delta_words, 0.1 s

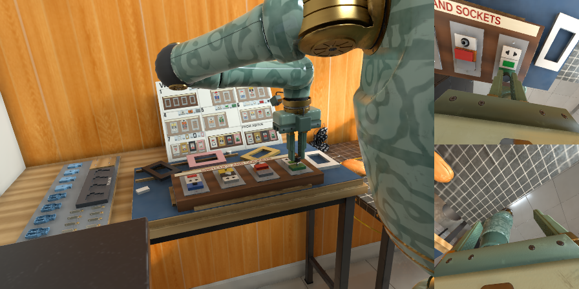R 694 294 825, 0 100 0, 99 0 -12, 110. L 183 316 736, 0 100 0, 97 0 23, 17. Base. Camera 408, -3 34 94, 100 8 0

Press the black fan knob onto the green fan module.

R right 0 L down 2 near 1 close 9 B500500500
